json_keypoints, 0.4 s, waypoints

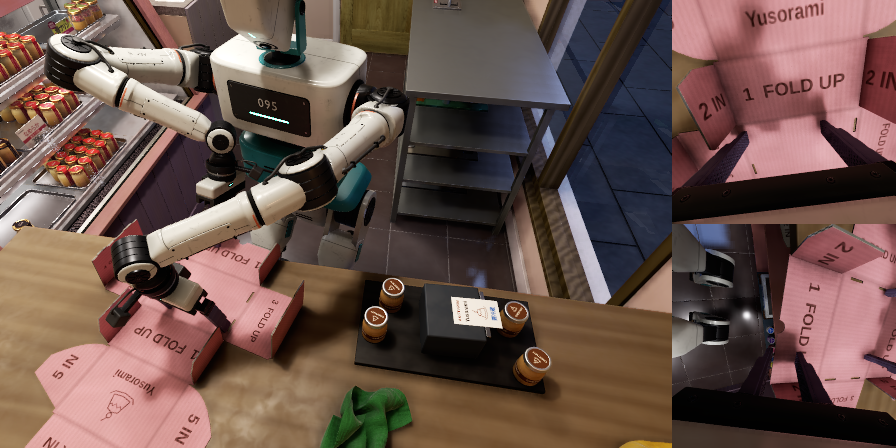R 317 -69 11, 31 0 -95, 95 3 31, 40. L 522 11 17, -22 0 -97, 1 -100 0, 128. Base. Camera 811 452 767, -63 -27 -73, -40 91 1
{"right": {"points": [278.8, -69.2, 125.2, 287.9, -69.6, 1.9, 345.1, -68.0, 20.8]}, "left": {"points": [548.9, 11.4, 134.0, 522.6, -62.7, 17.1, 521.3, 85.1, 17.1]}, "base": [0.0, 0.0, 0.000]}

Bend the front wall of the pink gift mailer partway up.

{"right": {"points": [287.3, -68.6, 149.2, 296.3, -68.8, 25.8, 353.5, -67.3, 44.6]}, "left": {"points": [549.8, 12.0, 124.2, 523.6, -61.9, 7.1, 522.0, 86.1, 7.5]}, "base": [0.1, -0.1, 0.000]}
